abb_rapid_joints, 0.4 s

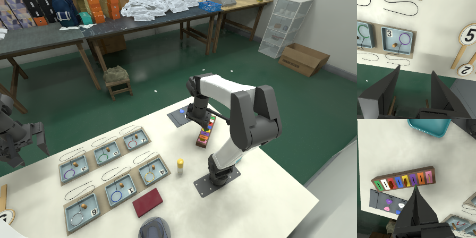R joints -8 -12 123 65 90 -47, 253 -362 85, 6 -2 -100, -63 78 -5, 0. L joints 1 22 76 78 90 4, 399 291 129, 6 0 -100, -5 100 0, 75. Camera -90 -37 644, 60 -32 -74, -47 -88 0
T_ROB_R: MoveAbsJ [-8.3,-12.2,123.3,65.1,90.5,-47.2], vmax, fine, tool0;
T_ROB_R: g_MoveTo 0.5;
T_ROB_L: MoveAbsJ [1.0,21.6,76.4,78.5,90.2,4.0], vmax, fine, tool0;
T_ROB_L: g_MoveTo 75.0;

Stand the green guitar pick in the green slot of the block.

T_ROB_R: MoveAbsJ [-16.7,0.8,112.1,65.5,90.5,-56.2], vmax, fine, tool0;
T_ROB_R: g_MoveTo 0.0;
